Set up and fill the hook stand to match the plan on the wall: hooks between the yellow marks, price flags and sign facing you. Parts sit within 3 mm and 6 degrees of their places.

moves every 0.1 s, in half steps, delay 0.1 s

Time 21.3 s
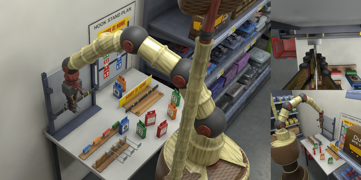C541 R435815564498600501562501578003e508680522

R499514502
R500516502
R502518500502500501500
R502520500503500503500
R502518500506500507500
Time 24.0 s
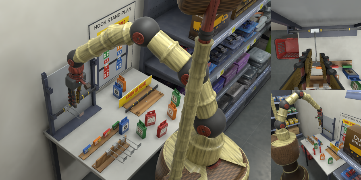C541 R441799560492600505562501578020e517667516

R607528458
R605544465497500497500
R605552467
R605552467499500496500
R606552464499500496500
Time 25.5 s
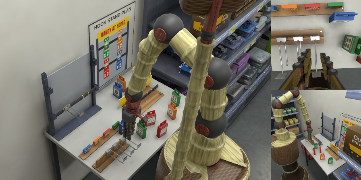C541 R508830537498600502563500578024e537661515

hold
R502500500498500500492
R503516497
R503536497
R501548498
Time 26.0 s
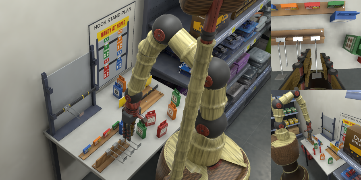C541 R508832537498600501562500578024e536663516

R500550500
R504550499
R502546500
R504538499
R502526500
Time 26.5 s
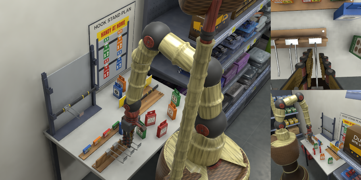C541 R508847537498600501563500578016e528674522

R504512499
R502502500
hold
R502496500500500500484
hold
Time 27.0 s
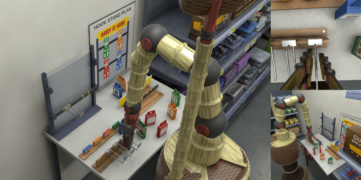C541 R508850537498600501563500578016e526678523

hold
hold
hold
hold
hold
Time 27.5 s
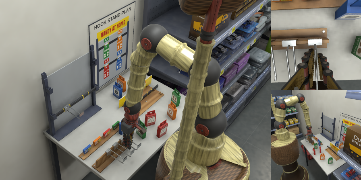C541 R508849537498600501563500578005e526677523

hold
hold
hold
hold
hold
R502476500
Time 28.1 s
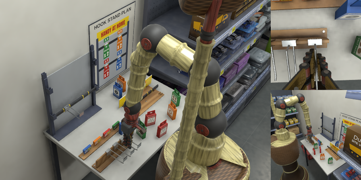C541 R508849537498600501563500578003e526678523

R502454500
R502440500
R499438504
R478438526
R454442553
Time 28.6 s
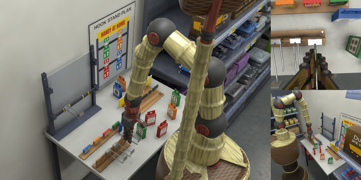C541 R508837538498600502562500578003e532668519

R432450573
R426462581
R424464584
R424464584
R424462584
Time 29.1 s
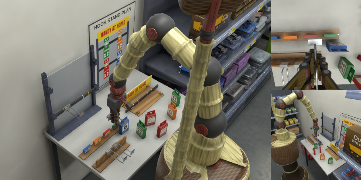C541 R488826558498600501563501578003e531666522

R426464583
R426464583
R428464581
R432466573
R444472562
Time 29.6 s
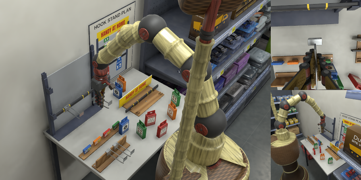C541 R467817581498600501563500578003e525672530

R460478545
R475484529
R489490513
hold
R504496499
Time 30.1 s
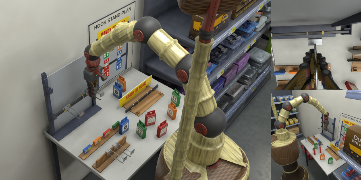C541 R458814590498600501563500578003e520677535

hold
R500498500
R493506506
R489514513502500501500
R489516513
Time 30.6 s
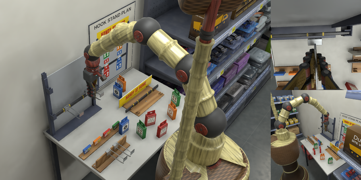C541 R457815591498600501563500578003e520678535

R493516506
R497514503
R500514502
R502518500500500502500
R502520500503500503500
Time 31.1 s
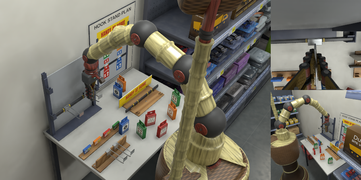C541 R455820593497600502562500578003e517682537

R502520500505500505500
R504516499506500507500
R504506499503500505500
hold
hold
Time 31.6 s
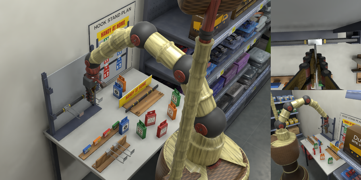C541 R455825593493600506562500578003e517683537

R504498499500500500514
hold
hold
hold
hold
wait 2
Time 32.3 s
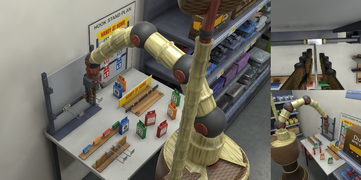C541 R455825593493600506563500578020e517684537

hold
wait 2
R503466497
R507432494
R509406494
R516402492500500500540
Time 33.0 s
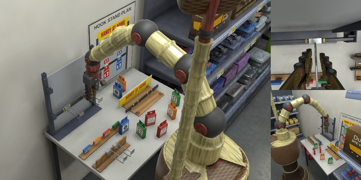C541 R455819592493600506562500578020e519679535

R542412487500502498540
R574430481498504499540
R601450474498504499540
R617464472497504497540
R624490470497506497540
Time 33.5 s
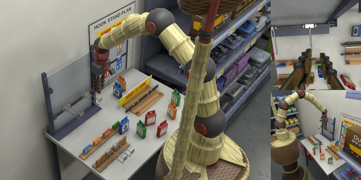C541 R470799588493600506564500577024e533662527

R623514470497506497540
R620536469497506495540
R615546472497506497532
R615550472497506497500
R616548470497504497500
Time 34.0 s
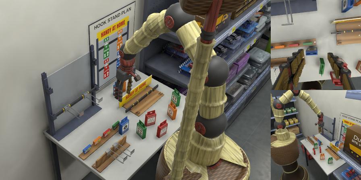C541 R502804580496600504568500573066e548655524

R616548470497504497500
R614548471497506497500
R615548472499506496500
R613548473499506496500
R603544474499504496500e529516532
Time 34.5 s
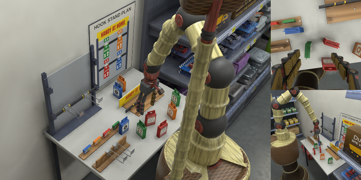C541 R533818573498600501571501570080e558656527

R589538477499504496500e527516532
R568528483499504496500e521514526
R546518488
R523508494
hold
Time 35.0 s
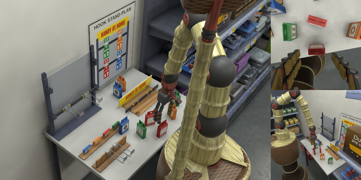C541 R554827567499600500574501567080e566659533

hold
hold
hold
hold
R500520498500500500490
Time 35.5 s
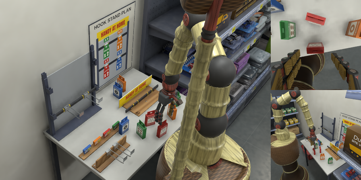C541 R554828567500600500574500567080e566660533

R500546498
R500560498
R500558500
R501550498
R503536497
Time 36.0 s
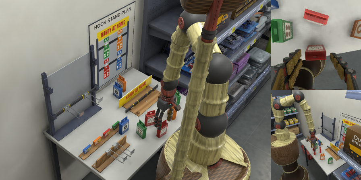C541 R554840567500600499574500567071e562669542

R503518497
hold
hold
R500496498500500500485
hold
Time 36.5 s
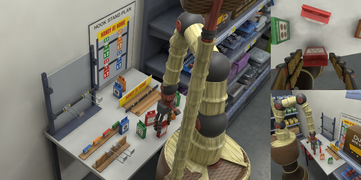C541 R554845567500600500574500567070e561674545

hold
hold
hold
hold
hold
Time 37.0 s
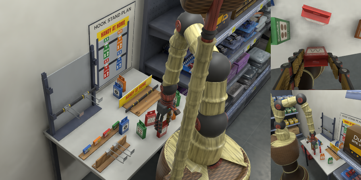C541 R554845567500600500574500567057e561673545

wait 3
R500498498
hold
hold
R501498498
hold
R501494498
R501478498
R500456498
R494432491
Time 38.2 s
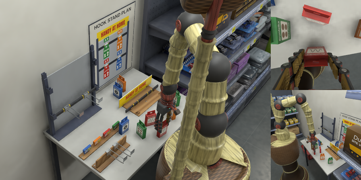C541 R554843567500600500574500567057e562672544

R482420480
R460422457500498500500
R438428437498496500500
R428432428498496500500
R422434429498496500500
